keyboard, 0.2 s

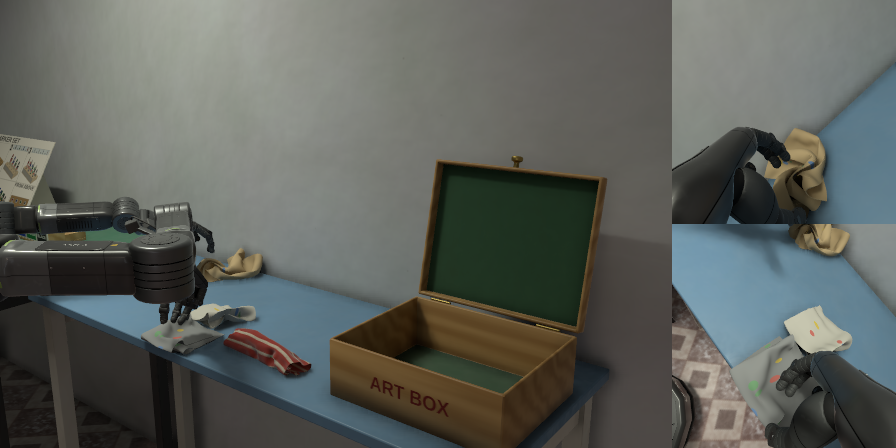R -349 549 1382, -22 92 -31, 28 37 89, 39, tips 15 20 124, 24 74 125, 6 74 125, -10 40 66, -21 39 59. L -373 542 1809, 39 90 18, -76 43 -49, 56, tips 15 -11 124, 24 -82 125, 6 -82 125, -9 -41 66, -21 -39 60. Base. Camera 615, 0 25 97, 100 1 0

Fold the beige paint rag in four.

R> d4 r11 w4 i3 e1 j2 z3 thumb 0 -1 0 index 0 1 0 L> d10 f7 i2 q3
